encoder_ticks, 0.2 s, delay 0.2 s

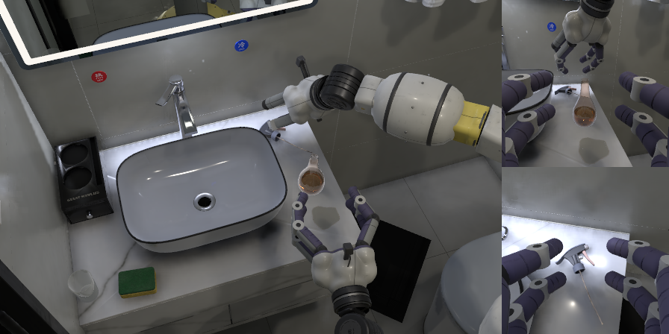R joints 94 13 -100 55 -104 51 -48, 1107 -108 852, 61 15 -78, 16 -99 -6, 65, tips 29 -46 235, 29 45 235, -29 45 235, -29 -45 235. L joints 25 8 -57 116 -42 -61 145, 747 -70 882, 97 -23 0, -23 -97 0, 100, tips 29 63 235, 29 -63 234, -29 -63 235, -29 63 235. Torso joints 514. Camera 144 326 2032, 55 -18 -81, -34 -94 -3
3113,2200,913,2673,869,2631,1498,65,29,-46,235,29,45,235,-29,45,235,-29,-45,235,2333,2143,1396,3367,1570,1352,3703,100,29,63,235,29,-63,234,-29,-63,235,-29,63,235,514

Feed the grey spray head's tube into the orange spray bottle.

3099,2173,915,2626,881,2633,1470,38,29,-31,235,29,32,235,-29,32,235,-29,-32,235,2333,2143,1396,3368,1570,1352,3703,100,29,63,235,29,-62,235,-29,-63,235,-29,63,235,514
